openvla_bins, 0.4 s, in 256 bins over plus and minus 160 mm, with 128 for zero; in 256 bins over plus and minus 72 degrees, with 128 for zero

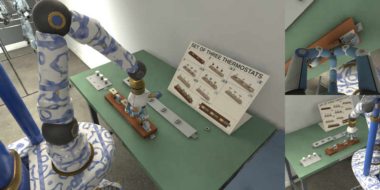R -15 96 884, 3 76 65, -45 59 -67, 12, tips 0 -14 132, 15 5 133, -10 8 132. Base. Camera 1559, -2 -76 -65

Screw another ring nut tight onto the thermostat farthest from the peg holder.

128 128 128 128 128 128 0 128 111 142 151 139 152 110 143 151 128 128 128
